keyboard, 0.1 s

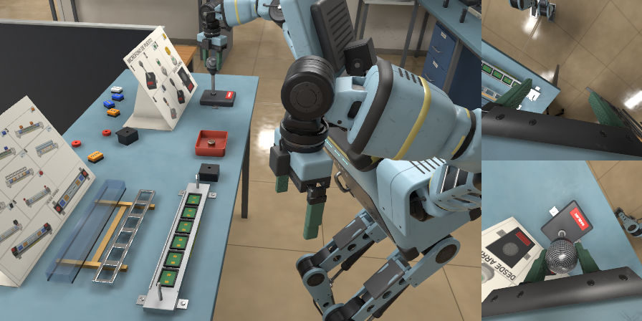R -104 587 1598, 0 100 1, 85 1 -53, 51. L 95 429 523, 0 100 0, 28 0 -96, 110. Base. Camera 1604, 1 55 84, 100 -1 0

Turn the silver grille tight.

R> e6 x9
